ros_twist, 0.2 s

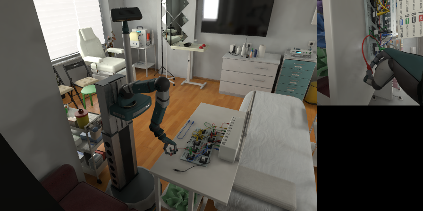R 454 -27 881, 33 -47 -82, 81 58 -1, 2, tips 18 35 106, 18 59 107, 7 44 66. Base. Camera 1026 -962 1915, -51 71 -49, 82 57 -3

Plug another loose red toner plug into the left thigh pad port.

twist: {linear: {x: 0.000, y: 0.000, z: 0.065}, angular: {x: 0.00, y: 0.00, z: 0.00}}
gripper: {position: 0.000}
thumb: {thumb_x: 0.004, thumb_y: 0.009, thumb_z: -0.006}
index: {index_x: 0.002, index_y: -0.013, index_z: -0.007}
middle: {middle_x: 0.000, middle_y: 0.000, middle_z: 0.000}
cmd_vel: {linear: {x: 0.000, y: 0.000}, angular: {z: 0.00}}
